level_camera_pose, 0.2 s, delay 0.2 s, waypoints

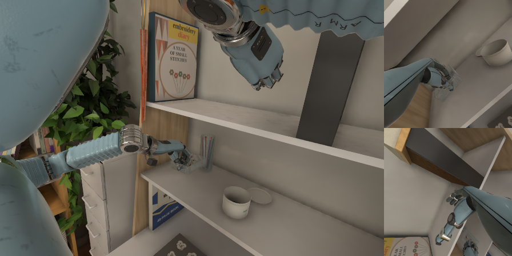R 109 -45 427, -31 -6 95, 85 42 30, 108, tips 16 23 126, 25 155 127, 7 155 127, -11 156 122, -28 156 103. L -26 354 636, 10 98 17, -74 19 -65, 0, tips 19 -83 125, 25 -99 125, 5 -97 123, -11 -109 123, -27 -112 106. Camera 478, 2 29 96, 100 -6 0
R527489357469494595585542530108t500500500i500500500m500500500r500500500l500500500 L493588409510598517426519435000t500500500i500500500m500500500r500500500l500500500

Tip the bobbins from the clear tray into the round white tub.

L508581394518598503429515431000t503481491i498511496m500508497
